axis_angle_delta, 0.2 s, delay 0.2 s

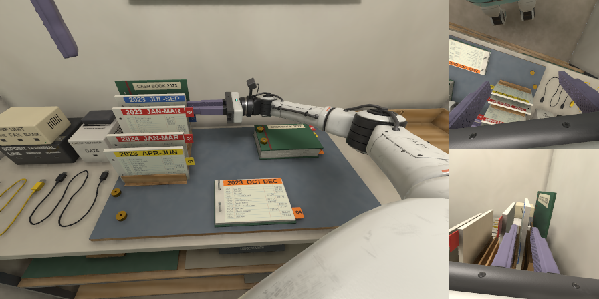R 649 -201 192, 45 89 0, 89 -45 0, 26. L 368 63 457, 0 0 -100, 0 100 0, 128. Base. Head -30 43. Camera 142 -41 493, 63 -36 -69, -50 -87 0

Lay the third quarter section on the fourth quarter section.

right position: 1.4 2.8 0.0; rotation: -0.41 -0.18 -0.89 0.2
head: 0.1 -0.1
